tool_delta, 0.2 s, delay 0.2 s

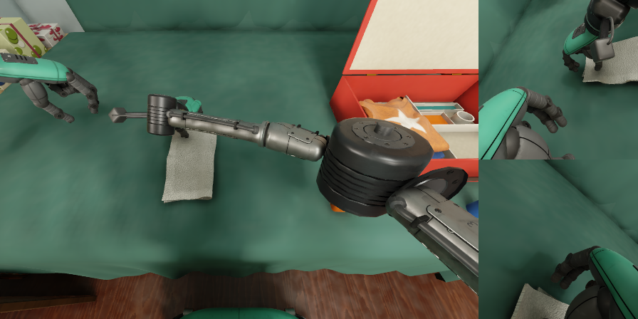R -158 410 399, 0 98 19, 0 -19 98, 46, tips 15 17 124, 24 78 126, 6 77 125, -10 40 66, -21 39 60. L -359 288 323, 0 100 0, -73 0 -69, 34, tips 15 -23 125, 24 -71 125, 7 -72 126, -10 -40 66, -22 -39 59. Base. Head 0 27. Camera 436, 0 83 56, 100 0 0

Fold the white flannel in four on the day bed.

R496502501500500500501t501499500m500500500r500500500l500500500 L500500500500500500501t500500500i500500500r500500499l500500500
